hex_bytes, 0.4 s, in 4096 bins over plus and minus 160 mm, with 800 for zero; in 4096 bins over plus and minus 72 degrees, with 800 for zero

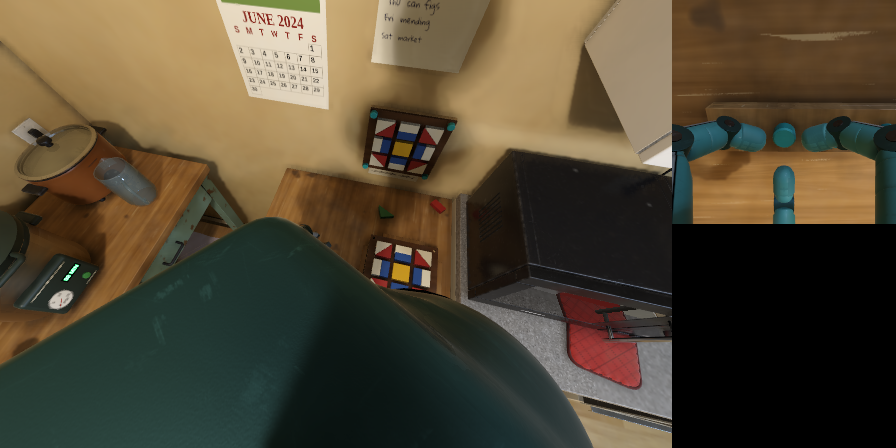R -115 803 304, 1 100 0, -70 1 -71, 34, tips 0 -25 137, 22 12 137, -22 13 136. Base. Head 54 62. Camera 846, 0 89 46, 100 0 0

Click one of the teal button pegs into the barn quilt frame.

7F980C82F800800800C4B800800800800800800800800800800800800800800
